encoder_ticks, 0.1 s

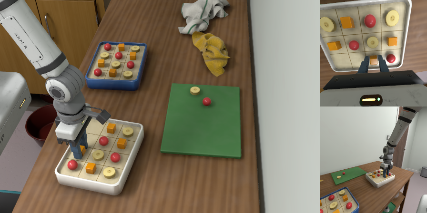R joints 14 19 131 -1 30 -6, 428 -94 50, -1 0 -100, -13 -99 0, 28. Torso joints 494. Base. Camera 756 -776 840, -12 74 -67, 99 13 -3
2210,2270,3544,2042,2384,1974,28,494,0,0,2048

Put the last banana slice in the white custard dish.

2208,2247,3539,2043,2411,1976,28,494,0,0,2048
